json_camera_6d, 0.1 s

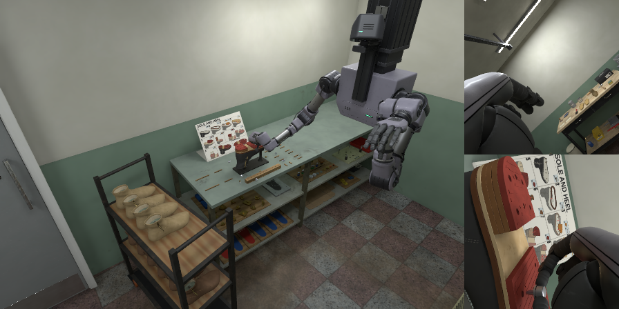R 171 -79 2025, 30 33 89, -76 -48 44, 3, tips 15 32 108, 22 56 110, 5 45 64, -12 42 57, -28 39 53. L 465 -11 914, -37 93 -3, 65 28 71, 96, tips 15 12 123, 26 -105 124, 5 -106 125, -16 -106 122, -40 -102 103. Base. Camera 1232, -3 -84 -54
{"right": {"position": [0.171, -0.079, 2.025], "rotation": [-0.577, 0.810, -0.105, -0.759, -0.484, 0.436], "gripper": 0.003, "thumb": [0.015, 0.032, 0.108], "index": [0.022, 0.056, 0.110], "middle": [0.005, 0.045, 0.064], "ring": [-0.012, 0.042, 0.057], "little": [-0.028, 0.039, 0.053]}, "left": {"position": [0.465, -0.011, 0.914], "rotation": [-0.663, -0.247, 0.707, 0.648, 0.284, 0.707], "gripper": 0.096, "thumb": [0.015, 0.012, 0.123], "index": [0.026, -0.105, 0.124], "middle": [0.005, -0.106, 0.125], "ring": [-0.016, -0.106, 0.122], "little": [-0.040, -0.102, 0.103]}, "base": [0.000, 0.000, 0.000]}

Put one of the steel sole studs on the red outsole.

{"right": {"position": [0.171, -0.077, 2.026], "rotation": [-0.577, 0.810, -0.105, -0.759, -0.484, 0.435], "gripper": 0.000, "thumb": [0.016, 0.036, 0.106], "index": [0.022, 0.051, 0.108], "middle": [0.005, 0.045, 0.064], "ring": [-0.012, 0.042, 0.057], "little": [-0.027, 0.039, 0.053]}, "left": {"position": [0.465, -0.011, 0.914], "rotation": [-0.663, -0.247, 0.707, 0.648, 0.284, 0.707], "gripper": 0.096, "thumb": [0.015, 0.012, 0.123], "index": [0.026, -0.105, 0.124], "middle": [0.005, -0.106, 0.125], "ring": [-0.016, -0.106, 0.122], "little": [-0.040, -0.102, 0.103]}, "base": [0.000, 0.000, 0.000]}
